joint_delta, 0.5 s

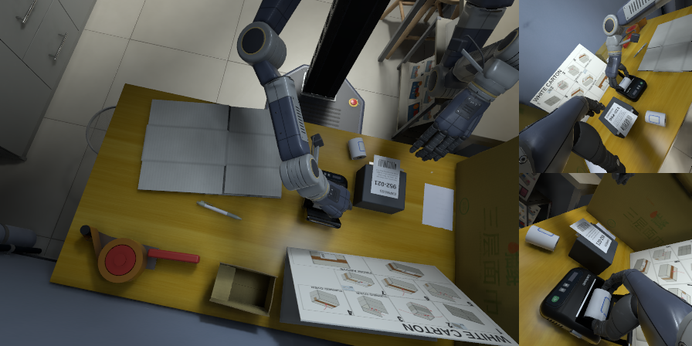R joints 9 66 -65 36 91 -69 -71, 608 -18 808, 1 0 -100, 5 100 0, 52, tips 15 12 124, 24 80 125, 7 80 125, -10 43 56, -22 42 51. L joints 19 31 -17 124 27 -115 -7, 427 166 963, 0 0 -100, -91 42 0, 96, tips 15 12 123, 21 -106 124, 4 -106 125, -13 -107 122, -28 -104 102. Torso joints 543. Base. Camera 834 -220 1645, -30 1 -95, -20 98 7

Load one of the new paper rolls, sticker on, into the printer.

R500500500501500500501509t500497500i500505500m500505500r500498510l501498506 B500500500
